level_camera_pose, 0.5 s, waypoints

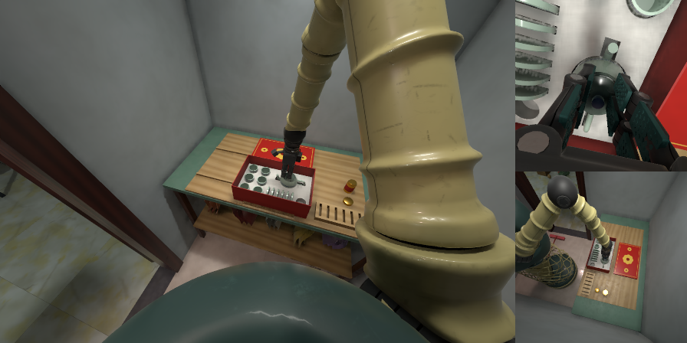R 144 613 574, 0 100 0, 31 0 95, 26. Base. Head -14 47. Camera 733, 0 73 69, 100 0 0
R536653393500600500531500595026 B500500500 E500500

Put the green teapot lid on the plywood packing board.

R536651393500600500531500595000 E501500
